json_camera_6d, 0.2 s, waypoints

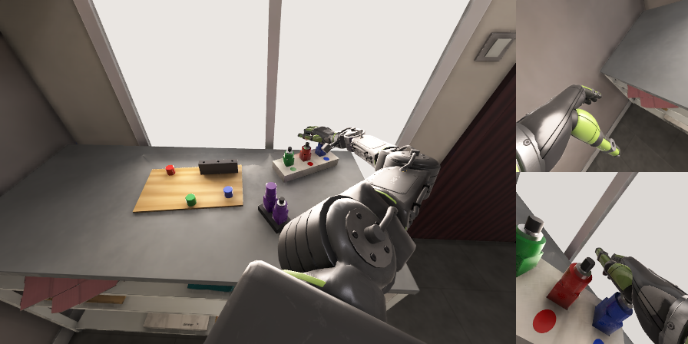R 230 -112 905, -22 41 89, -43 -85 28, 0, tips 65 96 80, 23 81 105, 4 84 111, -13 78 106, -31 69 91. L -547 205 278, 0 75 66, 89 30 -35, 96, tips 15 12 123, 21 -106 124, 4 -106 125, -13 -107 122, -28 -104 102. Base. Head -63 41. Camera 569, 0 -75 -66
{"right": {"position": [0.230, -0.112, 0.905], "rotation": [-0.873, 0.321, -0.368, -0.434, -0.855, 0.284], "gripper": 0.000, "thumb": [0.065, 0.096, 0.080], "index": [0.023, 0.081, 0.105], "middle": [0.004, 0.084, 0.111], "ring": [-0.013, 0.078, 0.106], "little": [-0.031, 0.069, 0.091]}, "left": {"position": [-0.547, 0.205, 0.278], "rotation": [0.461, -0.584, 0.668, 0.887, 0.303, -0.348], "gripper": 0.096, "thumb": [0.015, 0.012, 0.123], "index": [0.021, -0.106, 0.124], "middle": [0.004, -0.106, 0.125], "ring": [-0.013, -0.107, 0.122], "little": [-0.028, -0.104, 0.102]}, "base": [0.000, 0.000, 0.000], "head": [-1.091, 0.720]}

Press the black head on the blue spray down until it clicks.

{"right": {"position": [0.228, -0.128, 0.889], "rotation": [-0.873, 0.320, -0.369, -0.431, -0.859, 0.276], "gripper": 0.000, "thumb": [0.065, 0.096, 0.079], "index": [0.023, 0.081, 0.105], "middle": [0.004, 0.085, 0.112], "ring": [-0.013, 0.078, 0.106], "little": [-0.031, 0.069, 0.091]}, "left": {"position": [-0.548, 0.207, 0.276], "rotation": [0.461, -0.587, 0.666, 0.888, 0.303, -0.347], "gripper": 0.096, "thumb": [0.015, 0.012, 0.123], "index": [0.021, -0.106, 0.124], "middle": [0.004, -0.106, 0.125], "ring": [-0.013, -0.107, 0.122], "little": [-0.028, -0.104, 0.102]}, "base": [0.000, 0.000, 0.000], "head": [-1.090, 0.719]}
